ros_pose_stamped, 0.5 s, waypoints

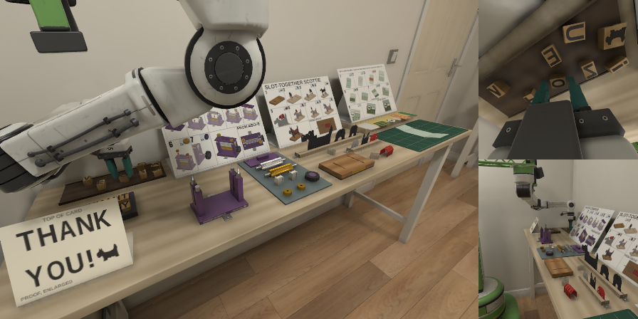R 785 185 39, 0 0 -100, -42 -91 0, 40. Base. Camera 9 172 414, 76 -46 -46, -54 -84 -4
pose: {position: {x: 0.7846, y: 0.1850, z: 0.0386}, orientation: {x: 0.977, y: -0.214, z: 0.001, w: 0.001}}
gripper: {position: 0.0399}
base: {forward: 0.0000, left: 0.0000, turn_left: 0.000}

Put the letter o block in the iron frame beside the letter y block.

pose: {position: {x: 0.7846, y: 0.1853, z: 0.0331}, orientation: {x: 0.977, y: -0.214, z: 0.001, w: 0.001}}
gripper: {position: 0.0209}
base: {forward: -0.0001, left: 0.0000, turn_left: 0.000}
